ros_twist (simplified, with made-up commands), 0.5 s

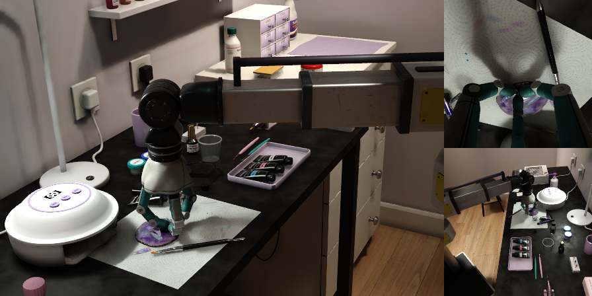R 254 661 8, 0 0 -100, -57 82 0, 8, tips 0 -14 133, 10 6 132, -10 6 132. Camera -728 805 604, 89 -22 -41, -26 -96 -4

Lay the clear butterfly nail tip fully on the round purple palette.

twist: {linear: {x: 0.000, y: 0.000, z: 0.000}, angular: {x: 0.00, y: 0.00, z: 0.00}}
gripper: {position: 0.017}
thumb: {thumb_x: 0.000, thumb_y: -0.010, thumb_z: 0.001}
index: {index_x: 0.010, index_y: 0.006, index_z: 0.002}
middle: {middle_x: -0.011, middle_y: 0.008, middle_z: 0.001}
